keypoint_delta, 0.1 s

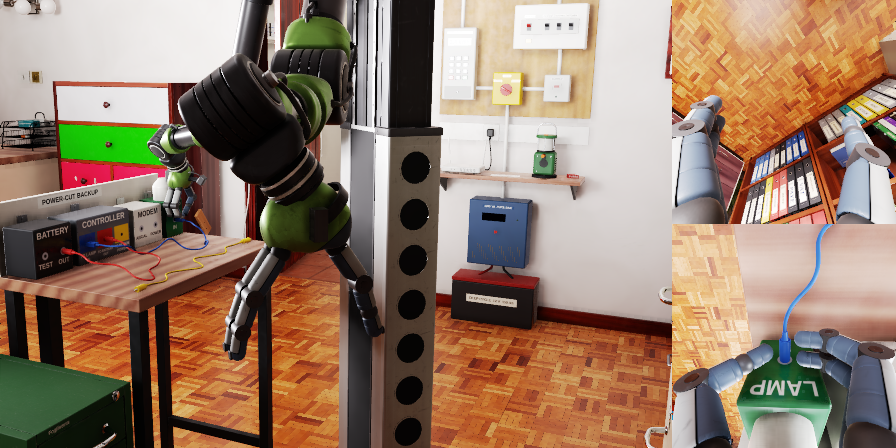R -438 403 2055, -1 100 4, -33 3 -95, 22, tips 0 -20 129, 12 19 130, -12 20 130. L -28 253 698, 0 100 0, 93 0 37, 126, tips 0 75 145, 12 -74 147, -12 -74 147. Base. Camera 1261, 0 20 98, 100 -1 0

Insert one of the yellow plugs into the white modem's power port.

R530484488506501490496500504t500500499i500501500m500499500 L500500500500500500500500500 B500500500
